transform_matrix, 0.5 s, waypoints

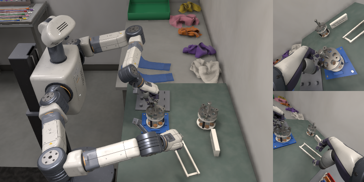R 559 -375 183, 0 31 -95, 82 54 18, 38, tips 14 20 125, 24 73 125, 6 73 125, -10 40 66, -22 39 60. L 491 -58 114, 0 0 -100, -98 -21 0, 2, tips 6 -35 125, 25 -59 126, 7 -45 71, -10 -41 64, -22 -40 58. Camera 495 -1082 1069, -6 76 -65, 100 4 -4
right matrix: -0.573 0.820 0.001 0.559 0.780 0.544 0.309 -0.375 0.253 0.177 -0.951 0.183; gripper: 0.038; thumb: 0.014 0.020 0.125; index: 0.024 0.073 0.125; middle: 0.006 0.073 0.125; ring: -0.010 0.040 0.066; little: -0.022 0.039 0.060
left matrix: 0.213 -0.977 0.004 0.491 -0.977 -0.213 0.003 -0.058 -0.002 -0.004 -1.000 0.114; gripper: 0.002; thumb: 0.006 -0.035 0.125; index: 0.025 -0.059 0.126; middle: 0.007 -0.045 0.071; ring: -0.010 -0.041 0.064; little: -0.022 -0.040 0.058

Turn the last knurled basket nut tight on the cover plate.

right matrix: -0.573 0.820 0.001 0.559 0.780 0.544 0.309 -0.374 0.253 0.177 -0.951 0.183; thumb: 0.014 0.020 0.124; middle: 0.006 0.074 0.125; little: -0.021 0.039 0.059
left matrix: 0.212 -0.977 0.004 0.491 -0.977 -0.212 0.002 -0.058 -0.002 -0.004 -1.000 0.113; gripper: 0.007; thumb: 0.004 -0.030 0.125; index: 0.026 -0.063 0.126; little: -0.021 -0.040 0.058
